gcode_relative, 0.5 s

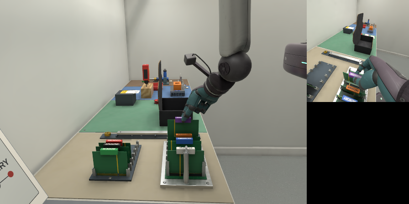R 435 -22 145, 50 4 -87, 7 -100 -1, 1, tips 15 36 124, 16 58 125, 6 45 63, -10 43 56, -22 41 51. Base. Camera 410 644 385, 18 -95 -27, -98 -17 -3

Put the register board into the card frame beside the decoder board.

G91 G1 X-0.1 Y-1.3 Z-6.3 A1.0 B0.5 C0.5 S0.0
